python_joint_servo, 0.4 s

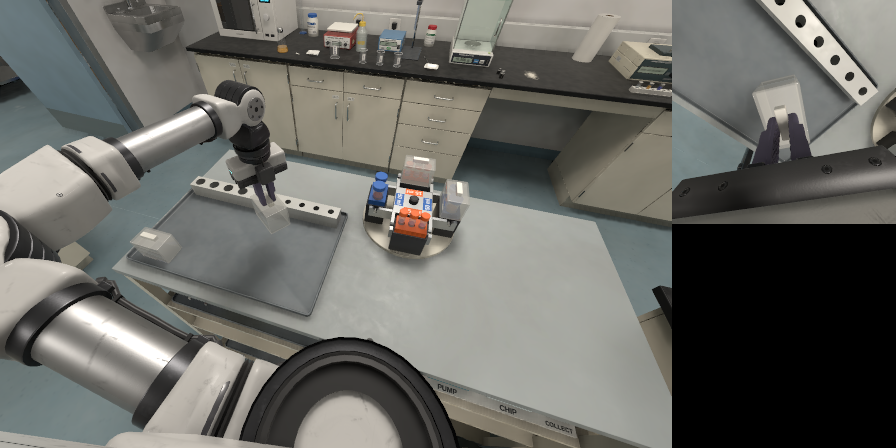R joints -82 108 89 106 72 86 -67, 668 218 179, 0 0 -100, 68 -73 0, 13. Torso joints 673. Base. Head 6 50. Camera 247 8 610, 64 7 -77, 11 -99 0
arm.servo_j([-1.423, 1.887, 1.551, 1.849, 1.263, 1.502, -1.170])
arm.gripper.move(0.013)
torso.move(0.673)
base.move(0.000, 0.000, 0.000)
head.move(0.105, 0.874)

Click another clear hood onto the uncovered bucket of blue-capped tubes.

arm.servo_j([-1.207, 1.912, 1.518, 1.795, 1.230, 1.547, -1.060])
arm.gripper.move(0.000)
